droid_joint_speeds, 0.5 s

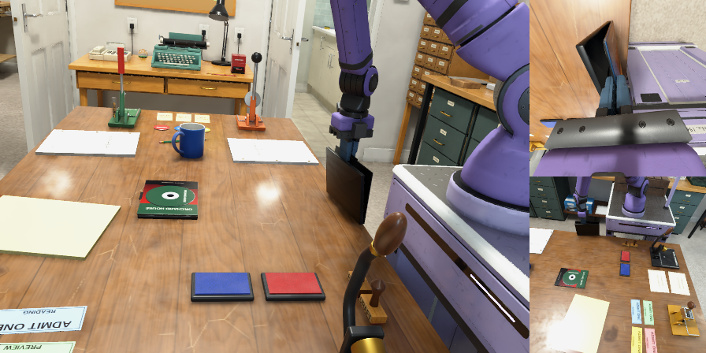R joints 31 47 -43 134 -104 -29 -58, 382 -460 143, -4 -1 -100, -98 -18 4, 3. Camera 769 551 499, -16 -91 -38, -99 13 10

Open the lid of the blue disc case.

[-0.69, 0.40, -0.40, -0.18, -0.60, -0.14, 1.01, 1.00]
